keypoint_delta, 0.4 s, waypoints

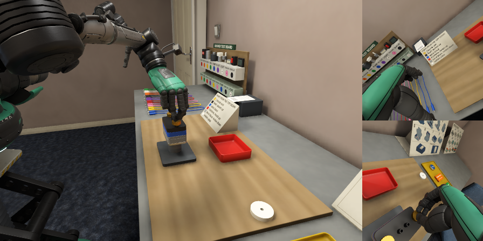R -22 206 529, 1 100 1, 65 0 -76, 0, tips 16 41 123, 23 55 124, 6 55 124, -10 40 65, -21 39 58. L -171 97 845, 0 100 0, -98 0 -22, 96, tips 15 12 123, 21 -106 124, 4 -106 125, -12 -107 122, -28 -104 102. Camera 1165, -1 39 92, 100 3 0

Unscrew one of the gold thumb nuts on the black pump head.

R501513502489501495510501500t499495502i501503502m501503501r500500502l500500502 L500500500
